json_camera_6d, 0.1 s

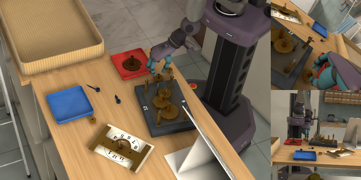R 96 -79 1850, -4 67 74, -96 16 -21, 25, tips 15 27 124, 24 67 125, 6 67 125, -10 40 66, -21 39 60. Camera 1363, 4 -67 -74
{"arm": {"position": [0.096, -0.079, 1.850], "rotation": [0.260, 0.721, -0.642, -0.965, 0.164, -0.206], "gripper": 0.025, "thumb": [0.015, 0.027, 0.124], "index": [0.024, 0.067, 0.125], "middle": [0.006, 0.067, 0.125], "ring": [-0.010, 0.040, 0.066], "little": [-0.021, 0.039, 0.060]}}

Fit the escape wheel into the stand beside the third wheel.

{"arm": {"position": [0.096, -0.068, 1.862], "rotation": [0.260, 0.721, -0.642, -0.965, 0.164, -0.206], "gripper": 0.025, "thumb": [0.015, 0.027, 0.124], "index": [0.024, 0.067, 0.125], "middle": [0.007, 0.067, 0.125], "ring": [-0.010, 0.040, 0.066], "little": [-0.022, 0.039, 0.060]}}
